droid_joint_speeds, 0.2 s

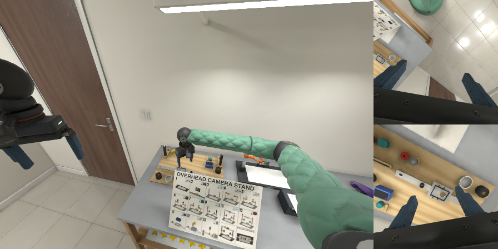R joints 62 46 -73 112 71 -94 53, 697 -183 188, -1 -1 -100, -17 99 -1, 74. L joints 107 64 -82 136 -68 100 -106, 500 254 538, 0 0 -100, 0 100 0, 110. Torso joints 863. Base. Camera 150 -25 797, 83 -25 -50, -29 -96 0

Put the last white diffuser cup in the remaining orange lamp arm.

[-0.05, -0.38, -0.03, -0.23, -0.16, -0.01, 0.40, 0.32, 0.00, 0.00, 0.00, 0.00, 0.00, 0.00, 0.00, 0.00, 0.000, 0.000, 0.000, 0.00]
